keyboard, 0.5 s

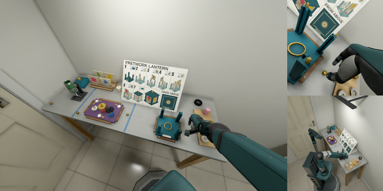R 267 558 242, 0 100 0, 21 0 98, 15, tips 15 26 124, 16 68 125, 6 43 74. Base. Head 56 49. Camera 622, 0 76 66, 100 0 0

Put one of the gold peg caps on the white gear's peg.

> d1 f6 s1
